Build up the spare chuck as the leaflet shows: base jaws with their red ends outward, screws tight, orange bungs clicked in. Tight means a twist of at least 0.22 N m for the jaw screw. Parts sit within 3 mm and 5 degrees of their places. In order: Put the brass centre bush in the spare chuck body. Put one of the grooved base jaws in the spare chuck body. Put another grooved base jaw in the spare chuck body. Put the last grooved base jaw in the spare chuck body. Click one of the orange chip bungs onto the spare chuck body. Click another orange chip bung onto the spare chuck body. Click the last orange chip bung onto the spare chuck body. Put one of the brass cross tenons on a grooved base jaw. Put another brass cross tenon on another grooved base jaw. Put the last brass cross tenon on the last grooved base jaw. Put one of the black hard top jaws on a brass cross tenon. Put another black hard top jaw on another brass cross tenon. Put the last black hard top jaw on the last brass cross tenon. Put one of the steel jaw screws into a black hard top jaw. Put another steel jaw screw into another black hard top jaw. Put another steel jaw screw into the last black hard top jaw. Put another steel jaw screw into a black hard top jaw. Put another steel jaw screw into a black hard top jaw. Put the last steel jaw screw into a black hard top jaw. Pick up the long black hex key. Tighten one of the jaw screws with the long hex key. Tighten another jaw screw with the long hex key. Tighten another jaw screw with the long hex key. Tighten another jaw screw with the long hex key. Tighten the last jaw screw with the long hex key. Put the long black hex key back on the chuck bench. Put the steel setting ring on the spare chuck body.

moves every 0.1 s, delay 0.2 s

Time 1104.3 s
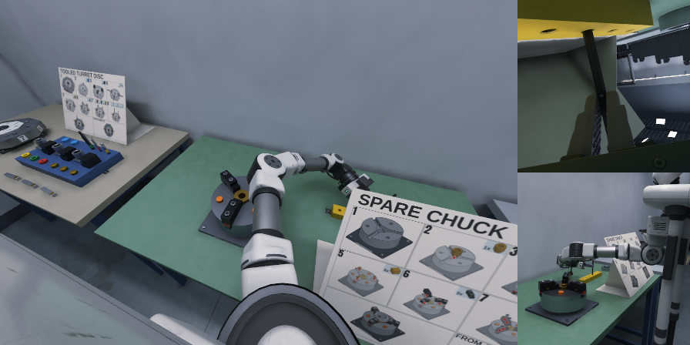C545 R610633331556523421581500558008e506587330

R500506500
hold
hold
hold
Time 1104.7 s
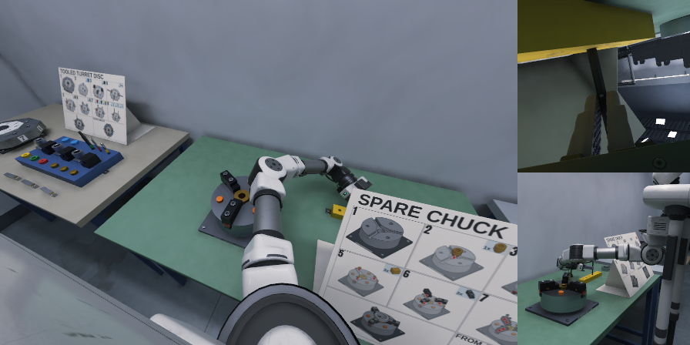C545 R610636331556523421581500558008e507590330

R500500500500500500534
hold
hold
hold
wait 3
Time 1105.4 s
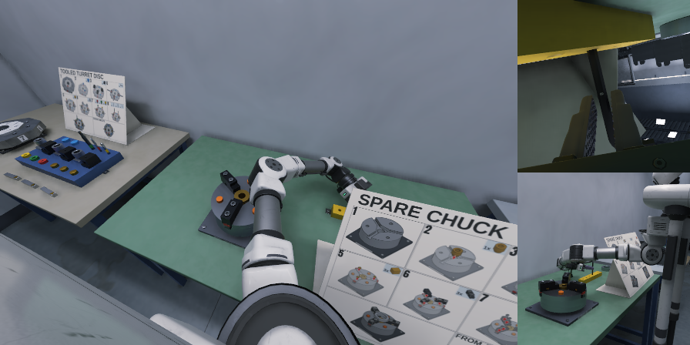C545 R610636331556523421581500558023e507590330

hold
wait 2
R497498505
R493496510500501500500
R487492516501502500500
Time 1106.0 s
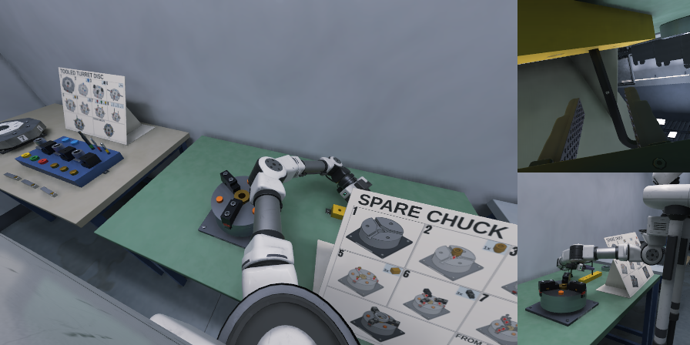C545 R610636331556523421581500558042e507590330

R482489517503505502500e504489501
R476485510509513505500e512474502
R475481500517524508496
R479478494525533509500
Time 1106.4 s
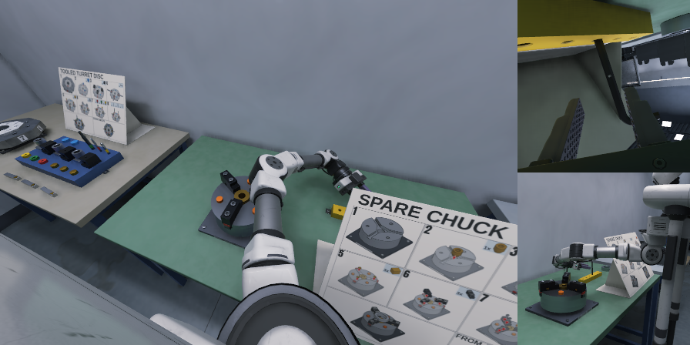C545 R604633337552526419584500554042e507588330

R485477493531539508500
R495476497533542504500e546449486
R506477502534543500500
R517481504534543494500
